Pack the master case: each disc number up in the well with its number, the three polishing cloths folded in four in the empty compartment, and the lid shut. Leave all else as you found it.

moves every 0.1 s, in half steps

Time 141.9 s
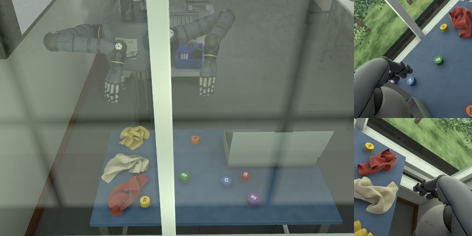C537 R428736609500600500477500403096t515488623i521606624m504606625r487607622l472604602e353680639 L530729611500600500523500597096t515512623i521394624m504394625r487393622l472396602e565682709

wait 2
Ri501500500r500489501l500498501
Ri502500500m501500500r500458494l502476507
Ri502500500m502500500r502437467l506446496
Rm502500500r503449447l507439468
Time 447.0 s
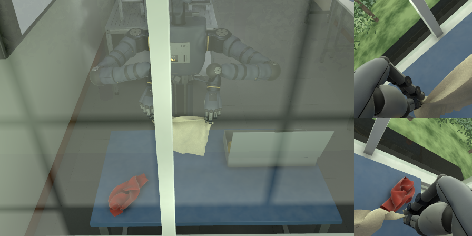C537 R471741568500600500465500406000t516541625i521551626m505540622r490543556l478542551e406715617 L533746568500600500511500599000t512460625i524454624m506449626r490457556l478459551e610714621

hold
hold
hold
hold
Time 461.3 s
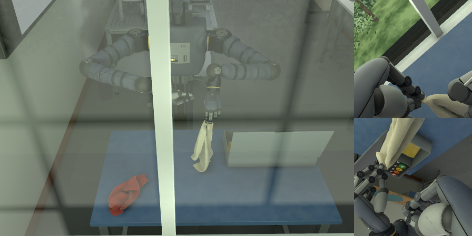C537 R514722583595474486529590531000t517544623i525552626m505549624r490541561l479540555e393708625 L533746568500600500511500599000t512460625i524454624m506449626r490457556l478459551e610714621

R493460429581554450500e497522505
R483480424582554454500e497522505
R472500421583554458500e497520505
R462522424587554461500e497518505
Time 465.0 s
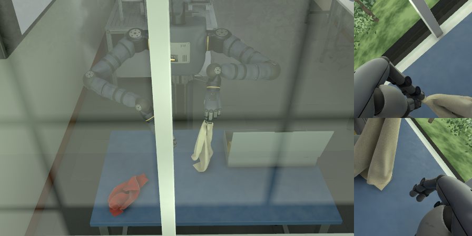C537 R486783575518598510563497423074t515502624i524591625m506591626r490540566l479539560e393729630 L533746568500600500511500599000t512460625i524454624m506449626r490457556l478459551e610714621

R513508494507520488500
R511508495509522489500
R511506495507522489500
R511508495507522489500
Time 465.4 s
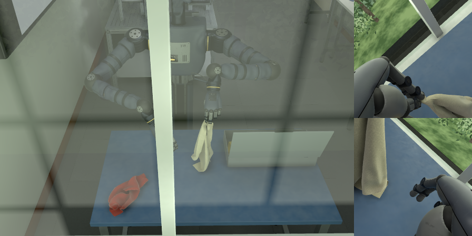C537 R489785574528595512550497414074t515502624i524591625m506591626r490540566l479539560e394733631 L533746568500600500511500599000t512460625i524454624m506449626r490457556l478459551e610714621

R513508494509520489500
R513508494509520489500
R515508495507522489500
R518510497505522488500
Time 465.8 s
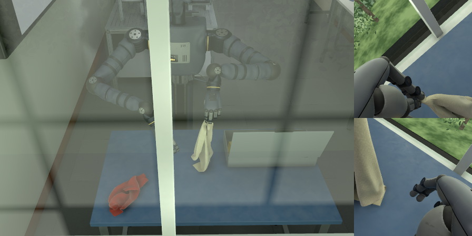C537 R492787573538592513536499407074t515502624i524591625m506591626r490540566l479539560e396737631 L533746568500600500511500599000t512460625i524454624m506449626r490457556l478459551e610714621

R522512497505520488500
R525516499503520491500
R529518498503520491500
R531518499501520489500
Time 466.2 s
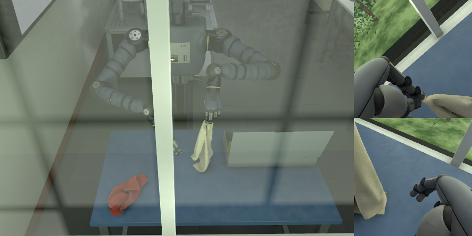C537 R498790572546588510521500402074t515502624i524591625m506591626r490540566l479539560e400744633 L533746568500600500511500599000t512460625i524454624m506449626r490457556l478459551e610714621

R533518498501520489500
R533520498502520491500
R533518498500518492500
R531518499500514494500
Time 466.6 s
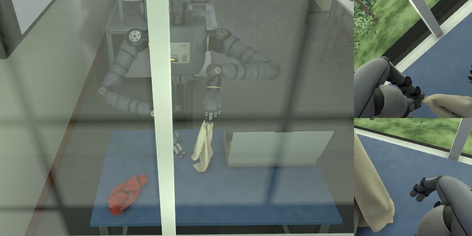C537 R505793571554584503507500400074t515502624i524591625m506591626r490540566l479539560e407753635 L533746568500600500511500599000t512460625i524454624m506449626r490457556l478459551e610714621

R529516500501510496500
R527514500501508496500e525516499
R527512500
R525510501
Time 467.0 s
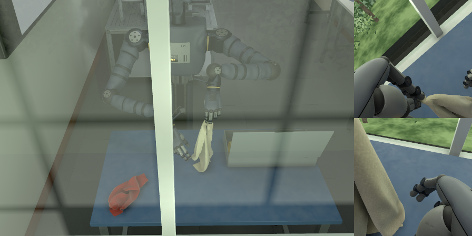C537 R511797571556583501501500400074t515502624i524591625m506591626r490540566l479539560e412757635 L533746568500600500511500599000t512460625i524454624m506449626r490457556l478459551e610714621

R525510501
R525510501
R523510501
R521508500
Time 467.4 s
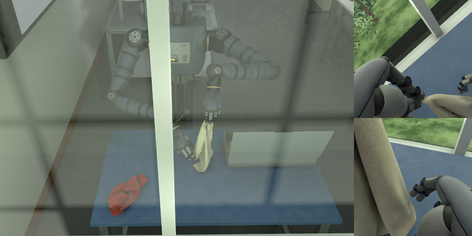C537 R517799571556583501501500400074t515502624i524591625m506591626r490540566l479539560e417759634 L533746568500600500511500599000t512460625i524454624m506449626r490457556l478459551e610714621

R516508499
R513504500
R508504500
R504502501
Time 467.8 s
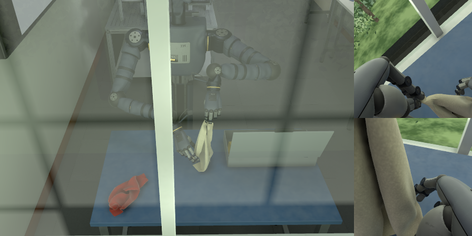C537 R519800571556583501501500400074t515502624i524591625m506591626r490540566l479539560e420760634 L533746568500600500511500599000t512460625i524454624m506449626r490457556l478459551e610714621

hold
hold
hold
Rt500505500i500494500m500495500
hold
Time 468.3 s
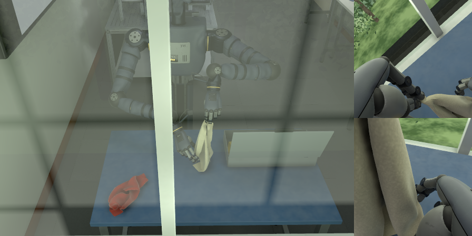C537 R520800571556583501501500400069t515504624i524588625m506589626r490540566l479539560e420760634 L533746568500600500511500599000t512460625i524454624m506449626r490457556l478459551e610714621

Rt500505500i500494500m500495500
Rt500505500i500494500m500495500
Rt500505500i500494500m500495500
Rt500505500i500495500m500495499
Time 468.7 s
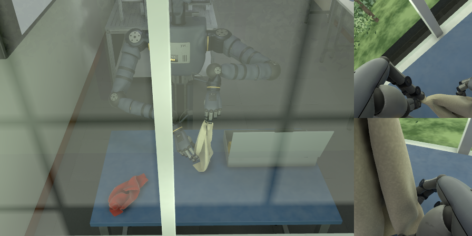C537 R520800571556583501501500400057t515510624i524581625m506583626r490540566l479539560e420760634 L533746568500600500511500599000t512460625i524454624m506449626r490457556l478459551e610714621

Rt500505500i500495500m500495499
Rt500504500i500495500m500495500
Rt500504500i500495500m500496500
Rt500504500i500496500m500496500
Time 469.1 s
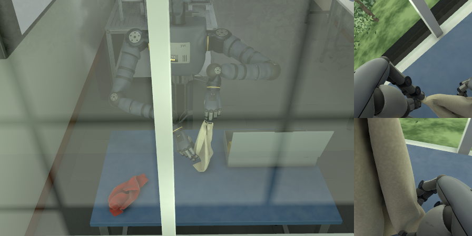C537 R520800571556583501501500400046t515515624i523575625m506577625r490540566l479539560e420760634 L533746568500600500511500599000t512460625i524454624m506449626r490457556l478459551e610714621

Rt500504500i500496500m500495500
Rt500504500i500496500
Rt500504500i500496500m500496500
Rt500504500i500496500m500495500
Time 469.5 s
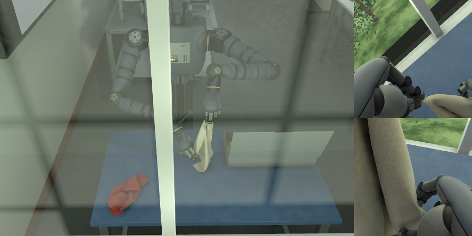C537 R520800571556583501501500400035t515520624i523570625m506571625r490540566l479539560e420760634 L533746568500600500511500599000t512460625i524454624m506449626r490457556l478459551e610714621

Rt500504500i500496500
Rt500504500i500496500m500495500
Rt500504500i500496500m500495500
Rt500505500i500496500m500495500
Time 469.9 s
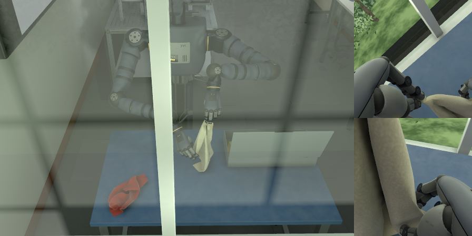C537 R520800571556583501501500400025t516525624i523565625m506565625r490540566l479539560e420760634 L533746568500600500511500599000t512460625i524454624m506449626r490457556l478459551e610714621

Rt499505500i500496500m500495500
Rt499505500i500496500m500495500
Rt500505500i500496500m500495500
Rt500505500i500495500m500495500
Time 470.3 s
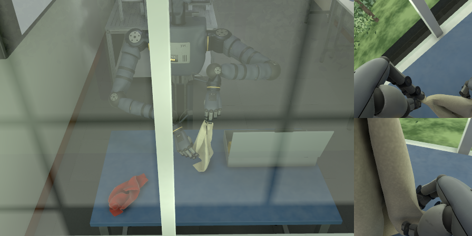C537 R520800571556583501501500400013t515531624i524560625m506559625r490540566l479539560e420760634 L533746568500600500511500599000t512460625i524454624m506449626r490457556l478459551e610714621

Rt500505500i500495500m500495500
Rt500505500i500495500m500495500
Rt500505500i500495500m500495500
Rt500505500i500495500m500495500
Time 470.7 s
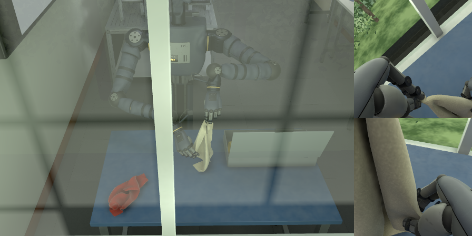C537 R520800571556583501501500400001t515537625i524554626m506553625r490540566l479539560e420760634 L533746568500600500511500599000t512460625i524454624m506449626r490457556l478459551e610714621

Rt500505500i500495500m500495500
Rt500505500i500495499m500495500
Rt500506500i500495499
Rt500508499m500496499
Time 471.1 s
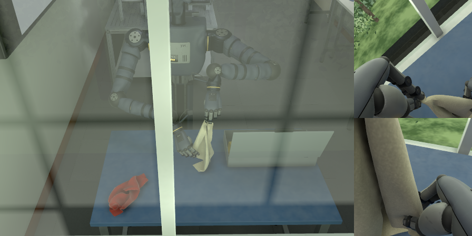C537 R520800571556583501501500400000t515538626i524550625m506550627r490540566l479539560e420760634 L533746568500600500511500599000t512460625i524454624m506449626r490457556l478459551e610714621

Rt500508497i499498499m500496497
Rt501519493i497492497m499489494r500501498l500501498
Rt503530487i495487495m498484491r500500497l501500497
Rt503533485i495486494m497483491l501501497
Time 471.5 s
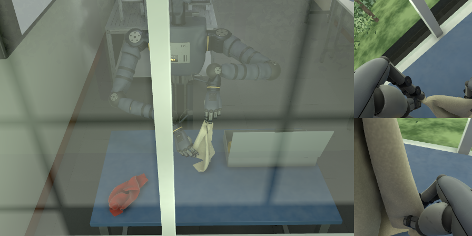C537 R520800571556583501501500400000t515539625i523548625m507549626r490540564l479539558e420760634 L533746568500600500511500599000t512460625i524454624m506449626r490457556l478459551e610714621

Rr500500497l501501497
Rr500500497
Rt503532485m497484490r500500497l500500498
Ri494489495r500500497l500500498
Rl500500498
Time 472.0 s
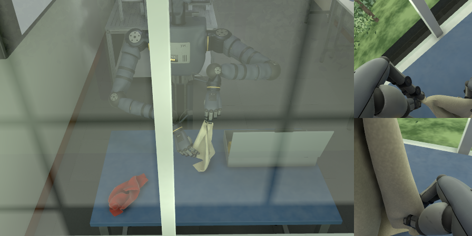C537 R520800571556583501501500400000t515540625i525546624m507549627r491540560l479540554e420760634 L533746568500600500511500599000t512460625i524454624m506449626r490457556l478459551e610714621

Rr500501497l500501498
Rl500501498
hold
R494496500r499501499l500501499
R485492500499502502500
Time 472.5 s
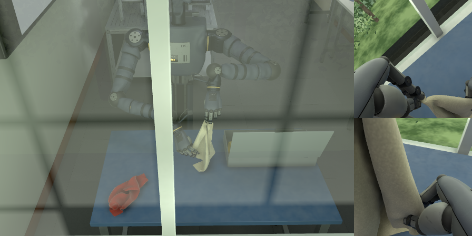C537 R519800571556583501501500400000t515540625i526546624m506549626r490541557l478542551e420760634 L533746568500600500511500599000t512460625i524454624m506449626r490457556l478459551e610714621

R477486499499502504500r499501499
R468484499500500506500r500502499 L500498500
R462478499500500508500e469476493 L502498499500498500500
R456474499500500508500
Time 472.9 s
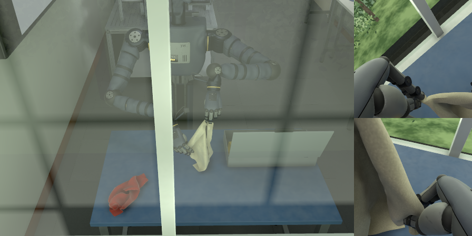C537 R512796571552585500500500400000t515540625i526546624m506549626r490543556l478542551e415757633 L533746568500600500510500599000t512460625i524454624m506449626r490457556l478459551e610714621

R456472499501498510500 L502498501498498501500
R455468497500498513500 L502498501
R459464496500498515500 L502498499
R461462497501498516500 L501498498
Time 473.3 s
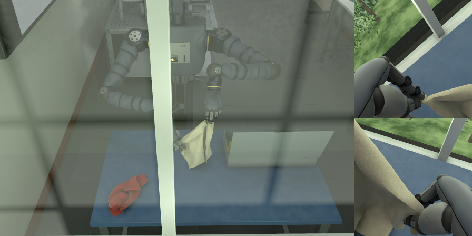C537 R502789570543590500501500400000t515541625i526546624m506548626r490543556l478542551e408751632 L534746568500600500510500600000t512460625i524454624m506449626r490457556l478459551e610714621

R463458496501498516500 L501498498
R465456494499496519500 L501498498
R465456494500496521500e485456479 L503496497
R467456495500496521500e487454479
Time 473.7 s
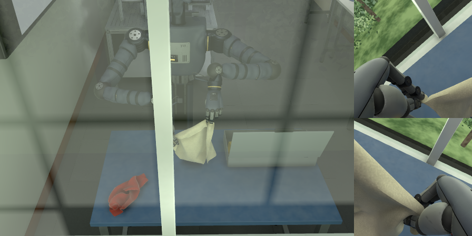C537 R494780569530595501504500400000t515541625i526546624m506548626r490543556l478542551e405743628 L534745567500600500510500600000t512460625i524454624m506449626r490457556l478459551e611713621

R469454495499496519500 L503498497
R471454494501496516500 L503498497
R475452493501498516500 L501496498
R479450492500498515500 L501496498
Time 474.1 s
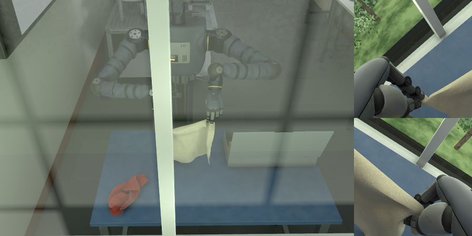C537 R487770568518598501506500400000t515541625i526546624m506548626r490543556l478542551e403735625 L535745566500600500510500600000t512460625i524454624m506449626r490457556l478459551e611713621

R483450493500496513500 L503498497
R485450492499496511500 L503498497
R487448491499498511500 L501496498
R487448491499498511500 L501496496
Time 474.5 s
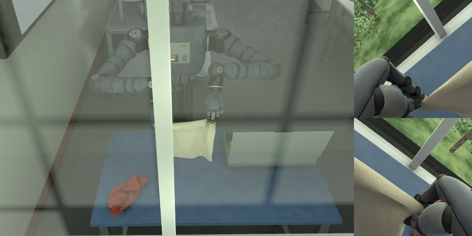C537 R484759566510600500508500400000t515541625i526546624m506548626r490543556l478542551e403728622 L535744565500600500510500600000t512460625i524454624m506449626r490457556l478459551e611713622

R485448492499496511500e500462487 L503498495
R485450492499498511500e500458487 L503498497
R488456493501498510500
R490464495500498508500 L501496498
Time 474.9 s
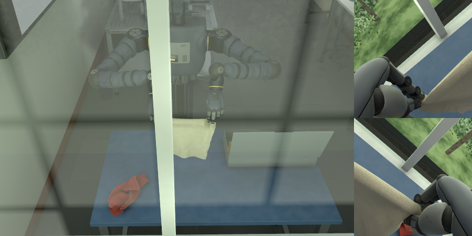C537 R481749564502600500510500401000t515541625i526547624m506548626r490543556l478542551e404720619 L536744565500600500510500600000t512460625i524454624m506449626r490457556l478459551e611713622

R493472496500498506500
R495480497
R496490499501500502500
hold
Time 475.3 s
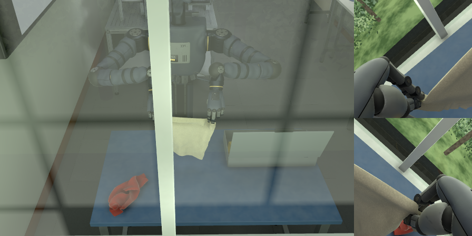C537 R479745564500600500510500401000t515541625i526547625m506548626r490543556l478542551e404717619 L536743564500600500510500600000t512460625i524454624m506449626r490457556l478459551e611713621

R500500500 L502500499
hold
hold
hold
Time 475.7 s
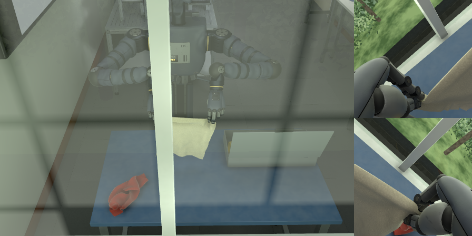C537 R480745564500600500510500401000t515541625i526547625m506548626r490543556l478542551e404717618 L536743564500600500510500600000t512460625i524454624m506449626r490457556l478459551e611713621

hold
hold
hold
hold
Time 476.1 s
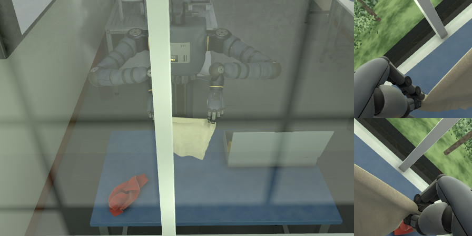C537 R480745564500600500510500401000t515541625i526547625m506548626r490543556l478542551e404717618 L536743564500600500510500600000t512460625i524454624m506449626r490457556l478459551e611713622

hold
hold
hold
hold
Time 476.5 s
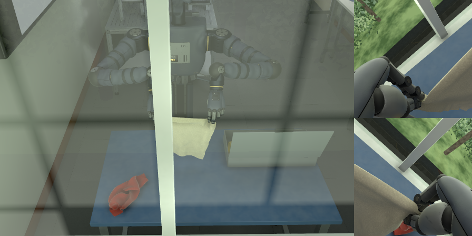C537 R480745564500600500510500401000t515541625i526547625m506548626r490543556l478542551e404717618 L536743564500600500510500600000t512460625i524454624m506449626r490457556l478459551e611713622

hold
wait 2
R504514472 L506516471
R510528443 L512532442
R514538429 L514542427
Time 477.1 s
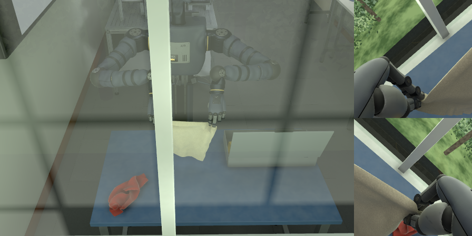C537 R480748558500600500510500401000t515541625i526547625m506548626r490543556l478542551e407718617 L537747559500600500509500600000t513460625i524454624m506449625r490457556l478459551e610714621

R513540438 L512544436
R507546496 L507548496
R501552560 L501552560
R499556594e461536530 L499556594
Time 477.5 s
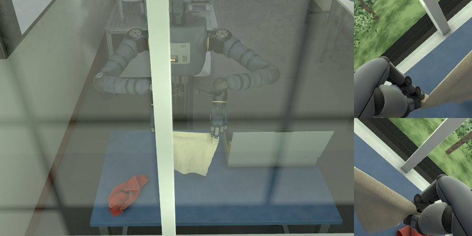C537 R482759556500600501510501401000t515541625i526547625m506548626r490543556l478542551e408724618 L539757556500600500510500600000t512460625i524454624m506449625r490457556l478459551e611719623

R498556599e465530529 L500556598
R501562594 L501560594
R502564589 L500566590e525522534
R500566590 L500566590e521522534
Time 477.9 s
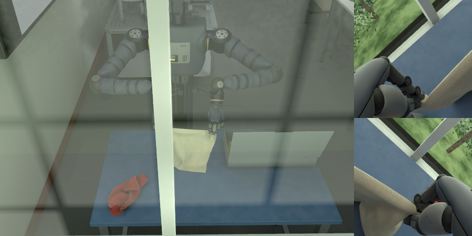C537 R482771576500600500510500401000t515541625i526547625m506548626r490543556l478542551e402731624 L538770577500600499509501600000t512460625i524454624m506449625r490457556l478459551e617724631

R499566592 L500566592e519526534
R500568592 L500568592502500499500
R501572585 L501572585
R500576575 L500578577
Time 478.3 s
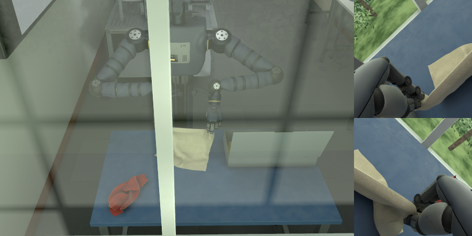C537 R482786596500600500510500401000t515541625i526547625m506548626r490543556l478542551e399741632 L538785596500600500509500600000t512460625i524454624m506449625r490457556l478459551e620731638

R500578569 L500580569
R499576561e497536532 L499578561
R499570552e500530527 L499574552
R499562540e501528525 L499566540
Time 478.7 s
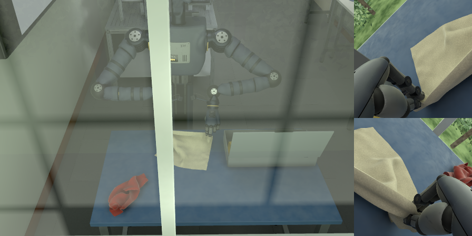C537 R482802609500600500510500401000t515541625i526547625m506548626r490543556l478542551e398749639 L538802610500600500509500600000t512460625i524454624m506449625r490457556l478459551e620740645

R500552529e503524522 L500554529
R501538518e502516514 L501538518
R499524511 L502524512
hold
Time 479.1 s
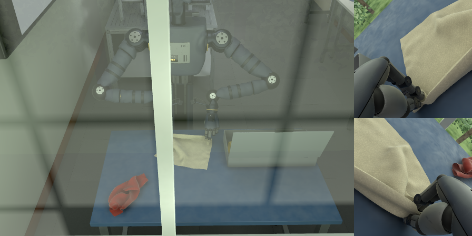C537 R482811613500600500510500401000t515541625i526547625m506548626r490543556l478542551e398753642 L538810614500600500510500600000t512460625i524454624m506449625r490457556l478459551e619744647

R499502502 L500502500
R500500500
L500500500
hold
Rm498486492 Lt506470486m499514492
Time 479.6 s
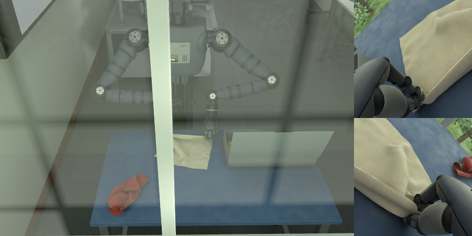C537 R482812614500600500510500401000t515541625i526547625m506548626r490543556l478542551e398754642 L538811614500600500509500600000t512460625i524454624m506449625r490457556l478459551e619744647

Rt502518492i496497498m499496496r500499502l500499501 Lt505482492i498501499m500505496r500501502l500501501
Rt500494499i498514502m500515500r500499503l501499502 Lt503505499i501485502m501487500r500502506l501501503
Rt500477499i500527501m500530501r500498508l501498507 Lt503522500i501473502m501477500r500503507l501502507
Rt500473500i499526500m501527500r500499505l500498505 Lt502526500i500472499m500479500r500501507l500501505
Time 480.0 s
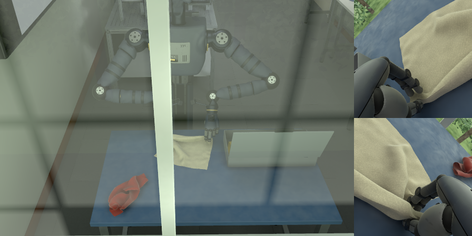C537 R482812614500600500510500401022t516530624i525565626m506568626r490541561l479540556e398754642 L538811614500600500509500600022t515471624i525436626m506433625r490460562l479461556e619744647

Ri499519498m500517499l500499503 Lt500520500i499483499m500484500
Rt499492500i499508499m500505499r500500502l500500502 Lt500508500i499492499m500493500r500500502l500500502
Lr500500502
Rr500500502
Rr500500502l500500501 Ll500500501
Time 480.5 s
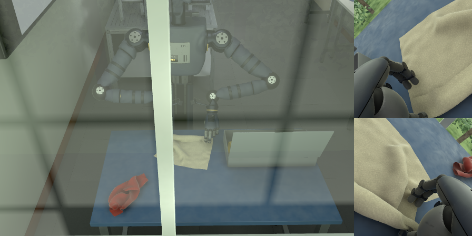C537 R482811614500600500510500401047t515516624i524577625m506578625r490541564l478539558e398754642 L538811614500600500509500600047t515484624i524423625m506423625r490460566l478461558e619744647

hold
Rr500499501
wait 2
R500494500 L500494500
R500488500 L500488500
R500480500 L500480500
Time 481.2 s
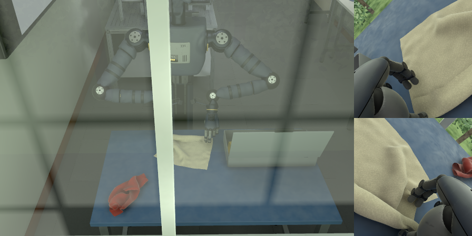C537 R482810614500600500510500401047t515516624i524577625m506578625r490540566l478539559e398753642 L538810614500600500509500600047t515484625i524423625m506423625r490460566l478461559e620743647

R498474499 L499476498
R497466497500504500500 L497468490500502500500e503484489
R495458491500508500500 L496464480500504500500e503478482
R492456486500510500500 L495460468500506500500
